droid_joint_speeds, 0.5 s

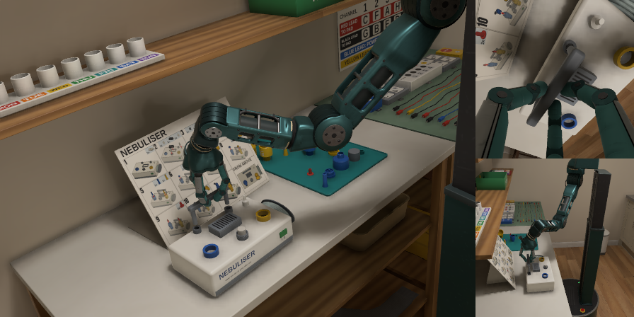R joints -64 37 75 -31 -85 -132, 362 455 155, 0 0 -100, -98 -21 0, 18, tips 0 -20 153, 14 8 152, -14 8 151. Torso joints 762. Base. Camera -641 886 827, 78 -41 -47, -52 -84 -13

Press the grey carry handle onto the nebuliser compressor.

[0.00, 0.00, 0.00, 0.00, 0.00, 0.00, 0.98, 0.000, 0.000, 0.000, 0.000, 0.000, 0.000, -0.002, 0.000, 0.000, 0.000, 0.000, 0.000, 0.000]
